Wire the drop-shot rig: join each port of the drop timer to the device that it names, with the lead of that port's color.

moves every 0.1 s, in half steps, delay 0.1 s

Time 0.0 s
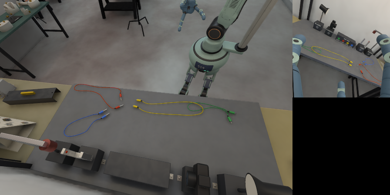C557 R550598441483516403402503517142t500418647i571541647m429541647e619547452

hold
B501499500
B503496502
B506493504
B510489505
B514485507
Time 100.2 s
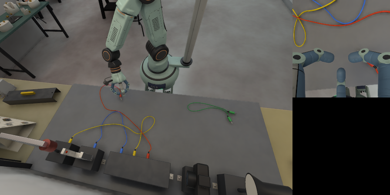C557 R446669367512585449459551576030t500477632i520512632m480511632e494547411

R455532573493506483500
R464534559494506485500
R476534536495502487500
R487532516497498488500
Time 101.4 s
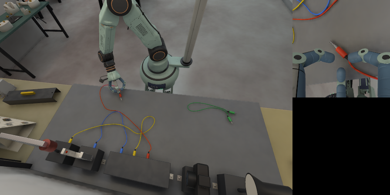C557 R437682378520579442474561575026t500479633i519511632m482510632e466555410

R501520493t500503500i496498500m504498500
R501514497t500503500i496498500m504498500
R499510498t500504500i496497500m504498500
R500510500t500504500i496497500m504498500
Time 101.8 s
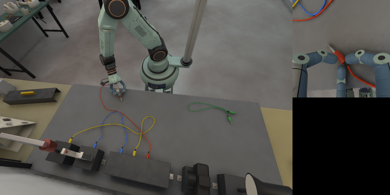C557 R437686376520579442475561575016t500483633i514508632m486508633e463557408

R500508500t500504500i496497500m504497500
R500508500t500502500i498500500m504498500
R499510498t500503498i495499497m505499497
Ri495499496
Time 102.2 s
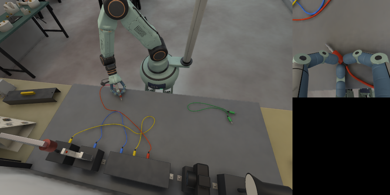C557 R437687377520579442474561575011t500485633i512505633m488505633e462558408

hold
hold
hold
R501506497i497500499
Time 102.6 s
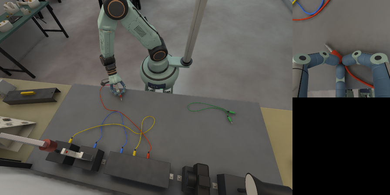C557 R437687377520579442474561575008t500486631i510504630m489504631e462558408

R501504497
R499502498
R499500498
R499498498
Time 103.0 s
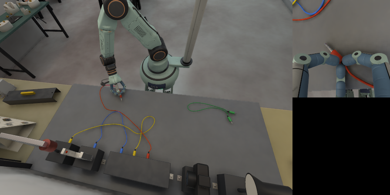C557 R437687376520579442474561575007t500488631i510505631m490505631e462558408

Rm503499498
R500498500i497498498m504498497
Rt500502500i495498498m506497497
Rt500503499i494497497m506497496
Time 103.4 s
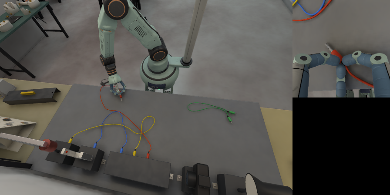C557 R437686376520579442474561575007t500488631i510505631m490505631e462558408

R500496500i493497496m507497496
R500492500t500503499i492497495m508497494
R500486500t500504498i491496494m509496494
R500480500t500505498i490496494
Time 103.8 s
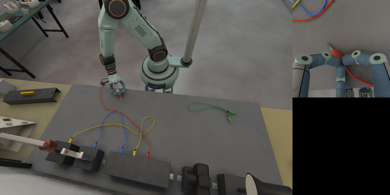C557 R437685376520579442474561575005t500490630i510504632m490504631e463557408

R500474500t500504498i490496493m510496494
R500470500t500504498i489496492m511496493
R500466500t500504498i488495492m512496492
R500466500t500505497i487495491m513495491
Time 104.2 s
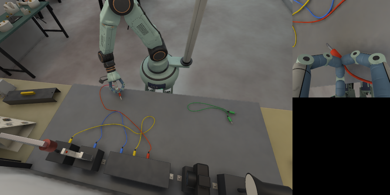C557 R437679376520579442475561575002t500493629i510503632m491503631e468554410

R502478499t500506497i486495490
Ri485494489m514494490
R500500500t500507496i485494488m515494489
Rt500508495i484493487m516493488
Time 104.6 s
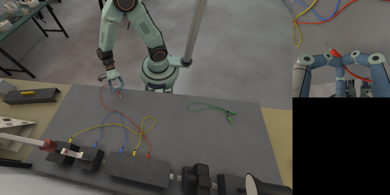C557 R437675376520579442474561575001t500493630i509503632m491503632e473552410

R501500497i483492486m517493487
R500494480499494503500t500509494i482492485m517492486
R502488458499488507500m518492485
R515484437499484509500t500510493i481491483m519491484
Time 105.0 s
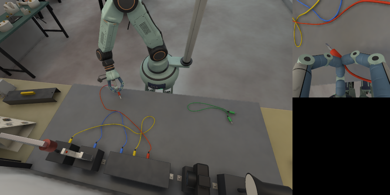C557 R437674373521579442471561574001t500494630i509503633m491503632e473552410

R530482422500486511500
R548482419503488512500t500511493i480490482m520490483
R563484423502490510500t500511492i479490481m521490482
R573488426501492508500t500512491i478490480m521490481
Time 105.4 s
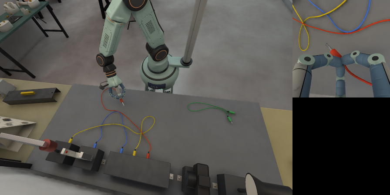C557 R445671357520582446459557571001t500494630i509503633m491503633e482550407

R577492430502496506500t500513490i477489478m522489479
R583494434502498506500
R585494440500498504500i476488477m523488478
R587494444499500503500
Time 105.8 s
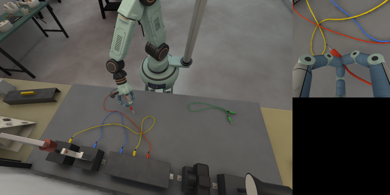C557 R463669342517584448454553571001t500494630i509503634m491503633e493548407

R587496444501502502500
R590498445501502502500
R589500449498502501500
R592500450498504501500t500514489
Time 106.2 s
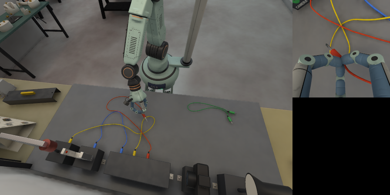C557 R482669330515585449453552572001t500494631i509503634m491503633e499547410

R592500450500506500500
R592500450499508498500
R592500450497510497500
R591500453497512497500
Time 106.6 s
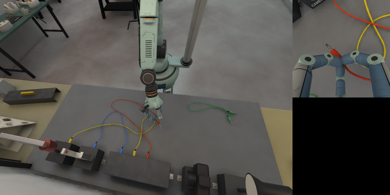C557 R503669319512584448457552574000t500494631i509503634m491503633e501547407

R592500455499512498500
R588502456497512499500
R582502459497512497500
R584502458495516498500
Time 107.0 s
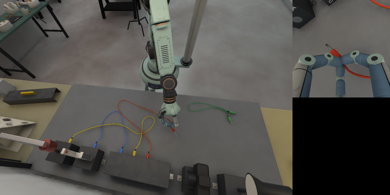C557 R523670310507584446465553577000t500494631i509503634m491503633e504550399

R587502454493518499500
R593504452492518497500
R597504452491520495500
R595506453491520495500
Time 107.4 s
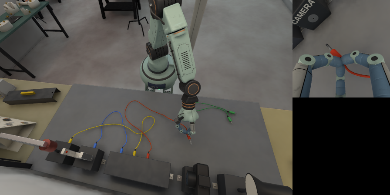C557 R542671300500581442476557579000t500494631i509503634m491503633e512554390

R593508454491520495500
R593508452491522495500
R592510450489522494500
R592512450488522492500
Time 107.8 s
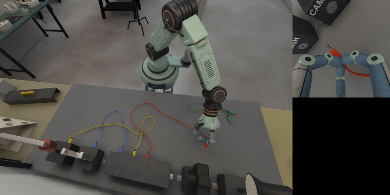C557 R563673290493578438492562578000t500494631i509503634m491503633e525562379

R590514447487522490500
R580516447487522490500
R562518447488520492500
R541516454491516493500
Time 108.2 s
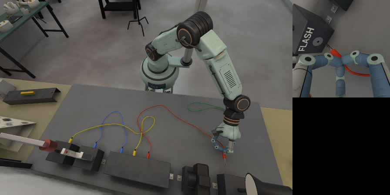C557 R581676279486573433509568573000t500494631i509503634m491503633e540575371

R526514463491512495500
R512510477494506496500
R504504490
hold
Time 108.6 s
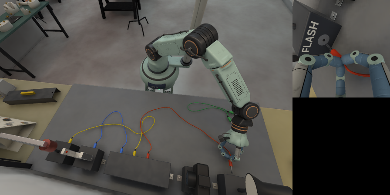C557 R586679272483570431516571568000t500494631i509503634m491503633e546584366

hold
hold
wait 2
R500500500500502500500
R497502497496504500500
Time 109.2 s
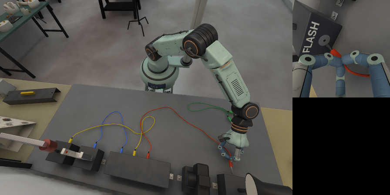C557 R586679272484570431516571568000t500494631i509503634m491503633e546584366

R495502493490506502500
R494502492490506502500
R496500491
R497500488
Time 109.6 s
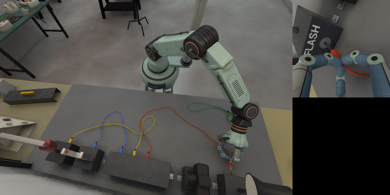C557 R585679271481566428518575564000t500494631i509503634m491503633e547585366

R497500488
R497500488
R498498490m524488477
R498500490
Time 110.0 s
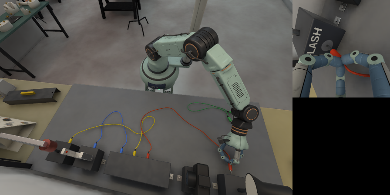C557 R584679268480566428518575564000t500494631i509503634m491503633e547586365

R497500488
R499500487
R499500487
R497500488
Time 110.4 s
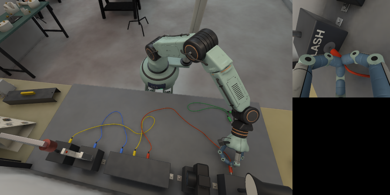C557 R584679266480566428518575564000t500494631i509503634m491503633e547588364

R496500486
R496500486
R496500484
R496500486
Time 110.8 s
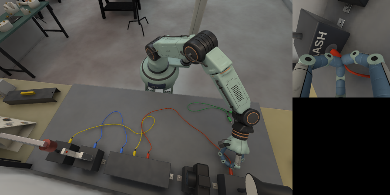C557 R583679264480566428518575564000t500494631i509503634m491503633e547589363

R498500486
R497500484
R494500481
R495502478
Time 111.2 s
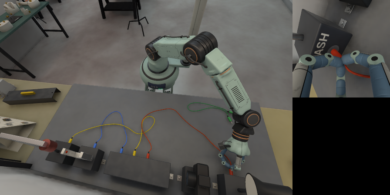C557 R583679262481566428518575564000t500495631i509504634m491504633e547590362

R494502476i475487476
R493502473
R493502468t500512490
R491502465
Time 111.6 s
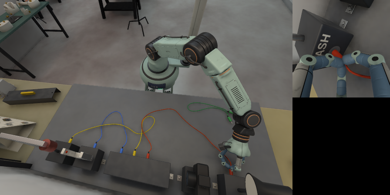C557 R583679261481567428518575564000t500496630i510505634m491506633e547590362

R498504496500500500500
Rm524484479
Rm524485478
hold
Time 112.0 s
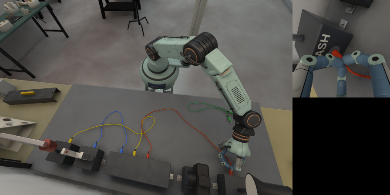C557 R583679262480567428518574564000t500497630i509505634m491506633e547590362

hold
hold
R498502494498500501500
R497502499m523486478
